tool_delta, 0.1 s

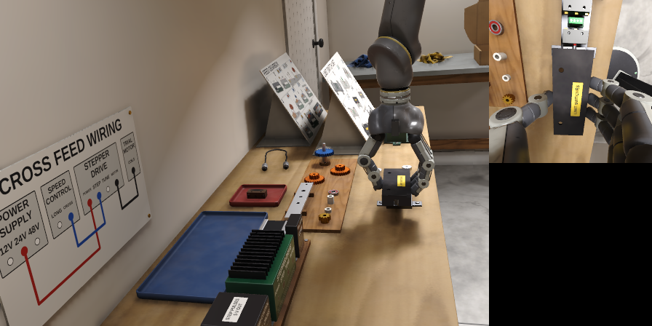R 286 429 1054, 0 100 0, 96 0 -28, 53, tips 0 -39 175, 30 37 178, 0 37 178, -30 37 178. Base. Camera 520, -4 32 95, 99 11 0

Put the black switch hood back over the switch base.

R553502500500500500486t500511498i500494499m500494499r500494499 B500500500
